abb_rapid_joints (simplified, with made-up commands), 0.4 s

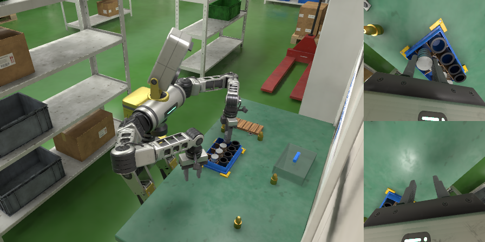R joints 120 56 -111 127 -74 84 -72, 341 -200 142, 0 0 -100, -65 -76 0, 44. L joints 82 59 -77 129 91 -98 -70, 335 204 102, 0 0 -100, 63 -77 0, 37. Torso joints 387. Base. Camera 758 -1018 1059, -41 71 -57, 86 51 1
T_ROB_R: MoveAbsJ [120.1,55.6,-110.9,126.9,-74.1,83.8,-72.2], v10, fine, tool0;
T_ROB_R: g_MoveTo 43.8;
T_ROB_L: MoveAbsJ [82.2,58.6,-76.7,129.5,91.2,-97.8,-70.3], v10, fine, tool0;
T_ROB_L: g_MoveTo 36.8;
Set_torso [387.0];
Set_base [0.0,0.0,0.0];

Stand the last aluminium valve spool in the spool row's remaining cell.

T_ROB_R: MoveAbsJ [120.0,55.6,-111.0,126.9,-74.2,83.7,-72.2], v10, fine, tool0;
T_ROB_L: MoveAbsJ [81.4,58.7,-78.2,129.5,89.4,-96.3,-70.5], v20, fine, tool0;
T_ROB_L: g_MoveTo 26.8;
Set_torso [387.8];
Set_base [-0.1,0.0,0.0];
